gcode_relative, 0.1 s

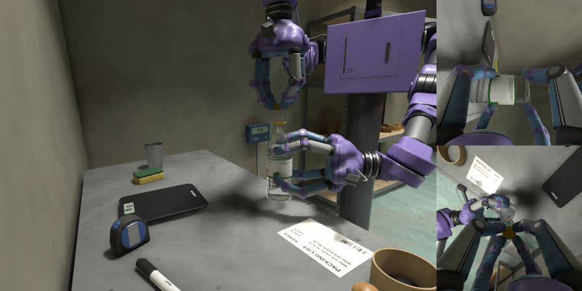R 775 -178 1129, 0 0 -100, -62 -78 0, 25, tips 0 -23 178, 23 0 178, 0 22 178, -22 0 177. L 781 -167 982, 25 -97 0, 68 17 71, 80, tips 0 49 177, 51 1 178, -1 -50 177, -51 -1 177. Camera 1354 6 1173, -82 -52 -24, -52 85 -5

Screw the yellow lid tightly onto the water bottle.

T1 G91 G1 X0.4 Y0.2 Z-3.3 A0.0 B0.0 C0.0 S10.4
T2 G91 G1 X0.0 Y0.0 Z0.0 A0.0 B0.0 C0.0 S64.8
